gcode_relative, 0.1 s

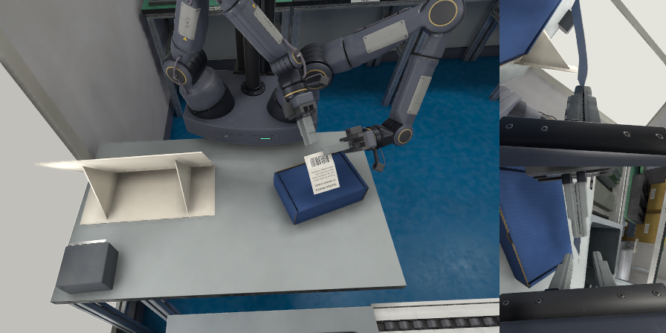R 299 194 216, 73 35 -59, 53 25 81, 29. L 314 242 189, 41 -91 3, 53 26 81, 0. Base. Camera 889 111 891, -58 -9 -81, -10 99 -4

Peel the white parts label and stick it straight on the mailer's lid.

T1 G91 G1 X6.3 Y3.2 Z-6.4 A-0.1 B-0.4 C0.5 S29.0
T2 G91 G1 X0.0 Y0.0 Z0.0 A0.0 B0.0 C0.0 S3.0
